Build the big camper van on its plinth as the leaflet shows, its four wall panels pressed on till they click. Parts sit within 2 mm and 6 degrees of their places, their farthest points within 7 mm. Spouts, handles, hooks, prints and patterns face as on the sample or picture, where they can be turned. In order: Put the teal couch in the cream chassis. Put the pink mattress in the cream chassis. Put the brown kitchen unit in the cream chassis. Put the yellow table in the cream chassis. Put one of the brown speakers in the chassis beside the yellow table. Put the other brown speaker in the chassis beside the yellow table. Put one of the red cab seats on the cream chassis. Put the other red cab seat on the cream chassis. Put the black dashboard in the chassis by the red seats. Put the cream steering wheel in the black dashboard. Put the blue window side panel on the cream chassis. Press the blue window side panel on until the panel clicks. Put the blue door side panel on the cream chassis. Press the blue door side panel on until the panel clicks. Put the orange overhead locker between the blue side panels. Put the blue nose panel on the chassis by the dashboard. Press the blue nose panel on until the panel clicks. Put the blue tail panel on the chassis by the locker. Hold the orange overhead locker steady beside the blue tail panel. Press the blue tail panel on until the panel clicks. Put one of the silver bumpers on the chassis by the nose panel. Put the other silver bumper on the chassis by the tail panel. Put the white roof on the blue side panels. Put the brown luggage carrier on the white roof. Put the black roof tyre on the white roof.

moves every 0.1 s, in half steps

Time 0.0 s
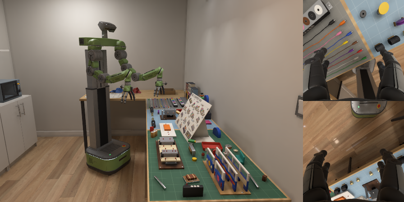C513 R445614721500600500552500585126t518426647i518574647m482574647r482426647e381566762 L522614795500600500448500415126t518574647i518426647m482426647r482574647e458571832

R498498502 L498498502
R498492502 L498492502
R498480500e502482498 L498478500e502480498
R498466500e502466498 L498464500e502464498
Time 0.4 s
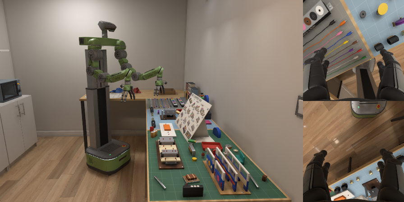C513 R445611721500600500552500585126t518426647i518574647m482574647r482426647e381565762 L523611795500600500448500415126t518574647i518426647m482426647r482574647e458570832

R498458500e502458498 L498458500e502458500
R498466502e502466498 L496466502e500464500
R498482502e502482498 L496480502e500478500
hold
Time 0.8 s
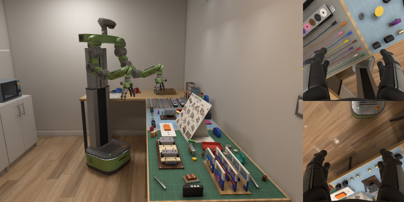C513 R445606722500600500552500585126t518426647i518574647m482574647r482426647e381558762 L522605795500600500448500415126t518574647i518426647m482426647r482574647e458563832

hold
hold
hold
R513490491498500498500 L489496517500496500500
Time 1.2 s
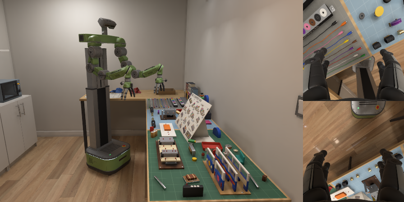C513 R446606721500600500552500585126t518426647i518574647m482574647r482426647e381558762 L522606795500600500448500415126t518574647i518426647m482426647r482574647e458563832

R533482480498502496500 L476492538500492500500
R558472464496504492500 L464490566500486500500
R581462451493504488500 L453488591500482500500
R593456446491504485500 L454488605500476500500
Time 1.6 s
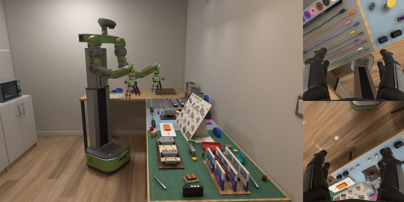C513 R461599712506600497554500584126t518426647i518574647m482574647r482426647e391555756 L514603811501600500458500409126t518574647i518426647m482426647r482574647e450567840

R597454444489506483500 L459488613500472502500
R597456442487506483500 L469490616500470502500
R597454442485506481500 L479492619502468502500
R597454442485508481500 L491496621502466502500
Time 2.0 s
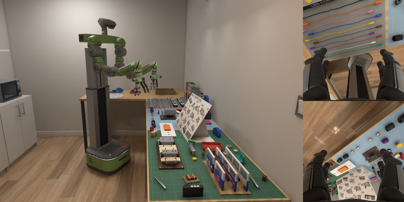C513 R482590700517598487558500581126t518426647i518574647m482574647r482426647e405548747 L509602835500600500480500402126t518574647i518426647m482426647r482574647e439568852

R597456442487508481500 L499498622502466502500
R597456442487506481500 L505498620502464502500
R595456442487506483500 L505498620502464500500
R587458447489504485500 L501498622502462500500
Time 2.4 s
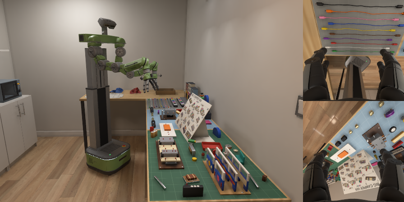C513 R503581687527594478562500578126t518426647i518574647m482574647r482426647e419537740 L510602861500600500506500400126t518574647i518426647m482426647r482574647e437566860

R575462455491504487500 L493498621502462500500
R552472467493502490500 L483498619502462500500
R529482480496502494500 L475498618502462500500
R509492491 L467498616500462500500
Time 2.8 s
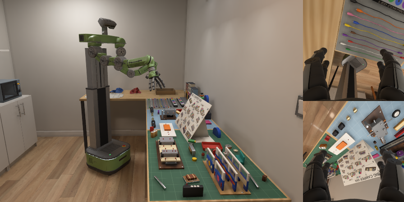C513 R514576681531592475564500577126t518426647i518574647m482574647r482426647e427524736 L507602887500600499534499406126t518574647i518426647m482426647r482574647e437565867

R500496498 L461498613502464500500
L450498609502464500500
L440498602502464500500
L430498594502464500500
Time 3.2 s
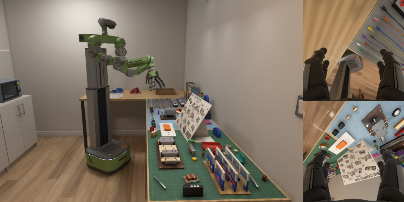C513 R514576681531592474564500577126t518426647i518574647m482574647r482426647e428523735 L495602910500600499559499419126t518574647i518426647m482426647r482574647e433564873

L419498587502466502500
L410498576502468502500
L402498566502470500500
L393498559502472500500
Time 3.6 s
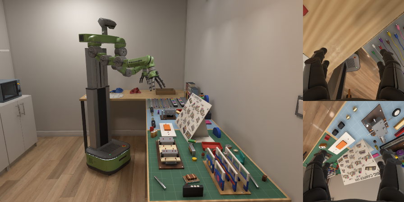C513 R514576681531592474564500577126t518426647i518574647m482574647r482426647e428523735 L476602926501600499576499435126t518574647i518426647m482426647r482574647e425564875

L393500553500474502500
L402498544500478502500
L416498537502482502500
L439500526502488502500
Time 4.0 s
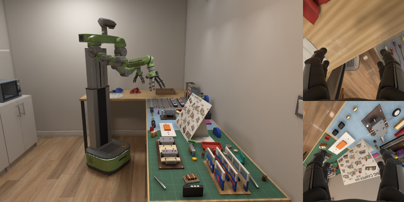C513 R514576681531592474564500577126t518426647i518574647m482574647r482426647e428523735 L456602935500600500585499448126t518574647i518426647m482426647r482574647e418563873

L463500516500494502500
L482498507
hold
hold
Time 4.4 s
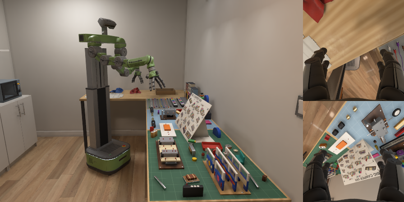C513 R514576681531592474564500577126t518426647i518574647m482574647r482426647e428523735 L453602937500600499586500449126t518574647i518426647m482426647r482574647e417563873

hold
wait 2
R494498500 L496498500
Le491446483
R494498500 Le491446483
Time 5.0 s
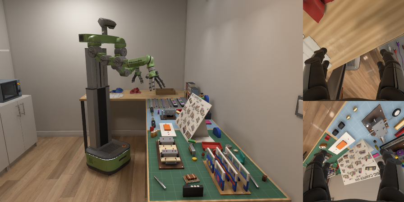C513 R514576681531591474563500577126t518426647i518574647m482574647r482426647e427523735 L453601937500600499586500449126t518574647i518426647m482426647r482574647e417563873

Le491446483
Le491446483
R496498500
hold
R494498500t500503500i500498500m500498500r500503500
R484494499500502500500t500508500i500492500m500492500r500508500
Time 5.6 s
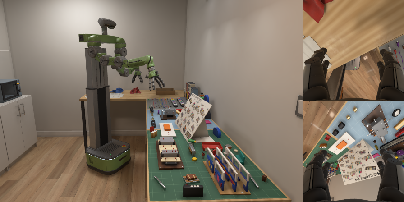C513 R513576681531592474564500577126t518428647i518572647m482572647r482428647e427524736 L453601937500600499586500449126t518574647i518426647m482426647r482574647e417563873

R468494494500506500500t500512500i500488500m500488500r500512500
R435508488502516502500t500510500i500489500m500489500r500511500
R403524484504526504500t500508500i500489500m500489500r500511500
R389532483506532504500t500506500i500489500m500489500r500511500
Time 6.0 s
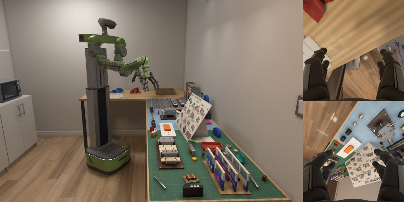C513 R498579678526592472574500568100t518441647i518557647m482557647r482443647e420534737 L453601937500600499586500449126t518574647i518426647m482426647r482574647e417563873

R385534481506536506500t500505500i500489500m500489500r500511500
R385536481506540508500t500506500i500489500m500489500r500511500
R387536479508542506500t500507500i500489500m500489500r500511500
R387536479510544505500t500508500i500489500m500489500r500511500
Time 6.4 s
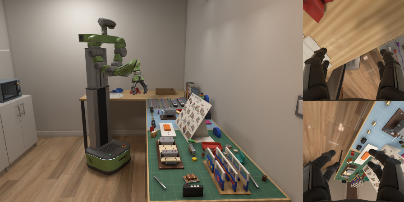C513 R474586674515595471590499543079t518449647i518544647m482544647r482456647e407546738 L453601937500600499586500449126t518574647i518426647m482426647r482574647e417563873

R387534481510546505500t500508500i500496500m500496500r500504500
R387534481510548505500t500509500i500496500m500496500r500504500
R387536479510548503500t500509500
R385536479510548503500t500501500i500491499m500491499r500509499
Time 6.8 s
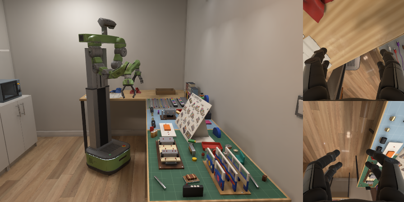C513 R449594669504597475600499510063t518460647i518539647m482539647r482461647e397553738 L453601936500600499586500449126t518574647i518426647m482426647r482574647e417563873

R385534479510548501500t500515497i500473494m500473494r500527494
R387534479512550501500t500505499i500495499m500495499r500505499
R387536479512550499500t500501500i500508501m500508501r500492501
R387534479510546499500t500494501
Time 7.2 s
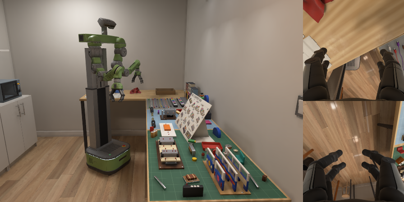C513 R425602665497599483597499474052t518465646i518532646m482532646r482468646e386558737 L453601936500600499586500449126t518574647i518426647m482426647r482574647e417563873

R385536481510544499500
R385534481508544498500
R385534481508542496500
R387534481508538496500e455508493
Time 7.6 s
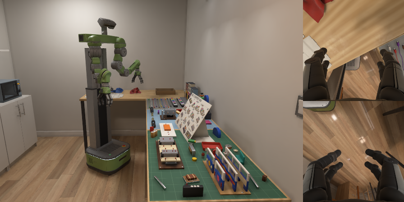C513 R400609661496600491583499445059t518462646i518538647m482538647r482463647e376562736 L453601936500600499586500449126t518574647i518426647m482426647r482574647e417563873

R389534481506536498500e459506492 L498500500
R399530484504530498500e464508494
R413526487504522498500
R439516490502514498500
